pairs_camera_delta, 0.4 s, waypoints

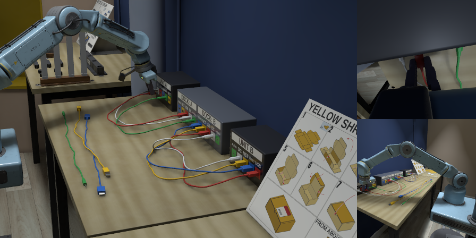R -110 -112 2071, 25 88 40, 35 30 -89, 15. Base. Camera 608, 0 -95 -32

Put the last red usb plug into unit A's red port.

position x=+5 y=+0 z=+2 rotation rx=+0.1 ry=+0.4 rz=+0.0 grip=-15 | base forward=+0 left=+0 turn_left=+0.0
